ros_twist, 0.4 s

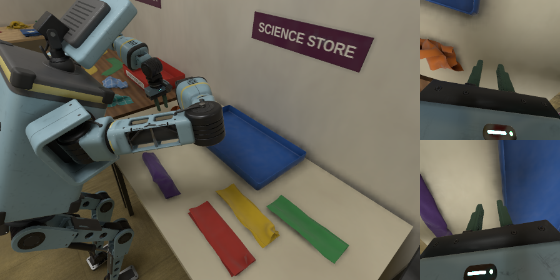R 498 -192 121, 14 0 -99, 99 -2 14, 30. L 503 63 119, 14 -1 -99, -99 4 -14, 31. Base. Camera -14 -845 714, 54 58 -62, 74 -67 2

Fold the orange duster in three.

right_twist: {linear: {x: 0.000, y: 0.000, z: 0.000}, angular: {x: 0.00, y: 0.00, z: 0.00}}
right_gripper: {position: 0.030}
left_twist: {linear: {x: 0.018, y: 0.022, z: -0.014}, angular: {x: -0.12, y: -0.06, z: 0.36}}
left_gripper: {position: 0.031}
cmd_vel: {linear: {x: 0.000, y: -0.001}, angular: {z: 0.000}}
